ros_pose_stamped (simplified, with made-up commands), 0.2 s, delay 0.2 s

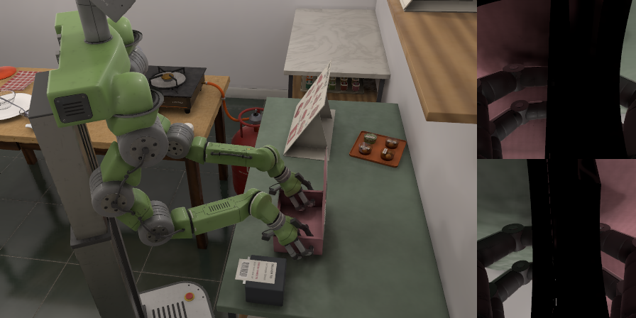R 524 -250 29, 60 -27 -75, 43 90 2, 5, tips 19 -10 128, 18 11 127, -18 10 129, -18 -11 130. L 621 -53 28, 58 -28 -76, 43 90 0, 5, tips 19 10 129, 18 -10 127, -18 -11 130, -18 10 129. Base. Camera 81 -1069 1098, 21 77 -61, 96 -29 -4
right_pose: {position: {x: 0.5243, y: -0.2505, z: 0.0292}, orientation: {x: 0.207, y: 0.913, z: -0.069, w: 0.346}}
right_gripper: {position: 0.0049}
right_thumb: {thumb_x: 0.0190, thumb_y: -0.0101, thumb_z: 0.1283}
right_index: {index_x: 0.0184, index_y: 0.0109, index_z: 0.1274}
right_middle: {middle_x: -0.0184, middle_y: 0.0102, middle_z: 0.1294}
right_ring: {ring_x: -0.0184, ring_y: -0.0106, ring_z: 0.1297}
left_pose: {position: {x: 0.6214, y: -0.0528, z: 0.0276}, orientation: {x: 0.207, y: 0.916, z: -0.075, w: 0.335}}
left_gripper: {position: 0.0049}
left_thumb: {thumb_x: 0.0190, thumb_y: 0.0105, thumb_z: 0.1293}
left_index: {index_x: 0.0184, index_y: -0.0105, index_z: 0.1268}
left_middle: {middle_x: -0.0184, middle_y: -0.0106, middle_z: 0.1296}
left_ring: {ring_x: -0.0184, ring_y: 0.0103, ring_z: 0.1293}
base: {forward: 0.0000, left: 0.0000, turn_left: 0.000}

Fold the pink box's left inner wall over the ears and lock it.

right_pose: {position: {x: 0.5236, y: -0.2624, z: 0.0215}, orientation: {x: 0.234, y: 0.906, z: -0.081, w: 0.344}}
right_gripper: {position: 0.0000}
right_thumb: {thumb_x: 0.0180, thumb_y: -0.0026, thumb_z: 0.1230}
right_index: {index_x: 0.0184, index_y: 0.0004, index_z: 0.1201}
right_middle: {middle_x: -0.0184, middle_y: -0.0068, middle_z: 0.1184}
right_ring: {ring_x: -0.0184, ring_y: 0.0065, ring_z: 0.1188}
left_pose: {position: {x: 0.6312, y: -0.0710, z: 0.0206}, orientation: {x: 0.229, y: 0.910, z: -0.088, w: 0.333}}
left_gripper: {position: 0.0000}
left_thumb: {thumb_x: 0.0188, thumb_y: 0.0013, thumb_z: 0.1231}
left_index: {index_x: 0.0184, index_y: 0.0002, index_z: 0.1201}
left_middle: {middle_x: -0.0184, middle_y: 0.0073, middle_z: 0.1179}
left_ring: {ring_x: -0.0184, ring_y: -0.0074, ring_z: 0.1179}
base: {forward: 0.0002, left: 0.0000, turn_left: 0.000}
